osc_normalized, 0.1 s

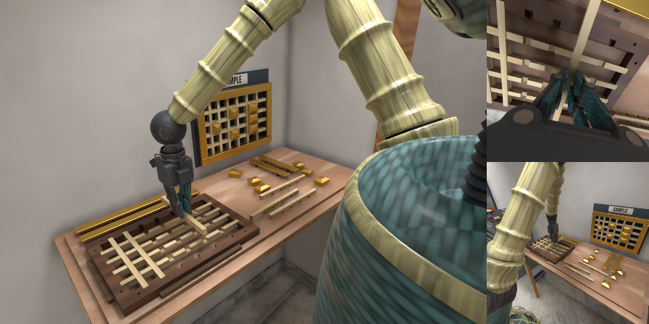R 649 -110 95, -1 -1 -100, -22 -97 1, 11. Camera 96 336 533, 55 -73 -41, -81 -59 -3

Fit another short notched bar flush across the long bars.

[-0.009, 0.142, -0.004, -0.002, -0.005, 0.007, 1.00]
